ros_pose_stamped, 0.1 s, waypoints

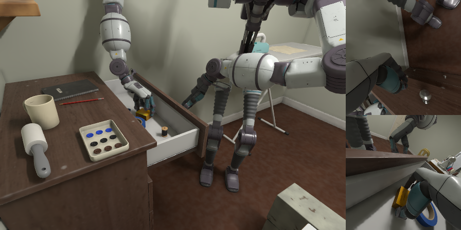R 310 -489 27, 8 10 -99, 33 94 12, 44, tips 22 14 153, 21 101 154, 8 56 78. L 292 -287 69, 55 -58 -60, 81 21 55, 0, tips 21 -49 153, 30 -64 155, 6 -63 154. Camera 1162 -179 557, -84 -16 -52, -21 98 4
right_pose: {position: {x: 0.3102, y: -0.4888, z: 0.0269}, orientation: {x: 0.172, y: 0.983, z: 0.055, w: 0.030}}
right_gripper: {position: 0.0439}
right_thumb: {thumb_x: 0.0220, thumb_y: 0.0140, thumb_z: 0.1532}
right_index: {index_x: 0.0213, index_y: 0.1005, index_z: 0.1545}
right_middle: {middle_x: 0.0084, middle_y: 0.0560, middle_z: 0.0784}
left_pose: {position: {x: 0.2920, y: -0.2873, z: 0.0693}, orientation: {x: 0.630, y: 0.634, z: -0.011, w: 0.448}}
left_gripper: {position: 0.0000}
left_thumb: {thumb_x: 0.0214, thumb_y: -0.0491, thumb_z: 0.1530}
left_index: {index_x: 0.0298, index_y: -0.0642, index_z: 0.1546}
left_middle: {middle_x: 0.0060, middle_y: -0.0629, middle_z: 0.1535}

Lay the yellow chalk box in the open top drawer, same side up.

right_pose: {position: {x: 0.3101, y: -0.4885, z: 0.0281}, orientation: {x: 0.171, y: 0.983, z: 0.054, w: 0.031}}
right_gripper: {position: 0.0478}
right_thumb: {thumb_x: 0.0219, thumb_y: 0.0105, thumb_z: 0.1532}
right_index: {index_x: 0.0219, index_y: 0.1033, index_z: 0.1545}
right_middle: {middle_x: 0.0084, middle_y: 0.0560, middle_z: 0.0783}
left_pose: {position: {x: 0.2918, y: -0.2870, z: 0.0693}, orientation: {x: 0.630, y: 0.634, z: -0.011, w: 0.448}}
left_thumb: {thumb_x: 0.0217, thumb_y: -0.0520, thumb_z: 0.1515}
left_index: {index_x: 0.0296, index_y: -0.0613, index_z: 0.1537}
left_middle: {middle_x: 0.0060, middle_y: -0.0622, middle_z: 0.1535}
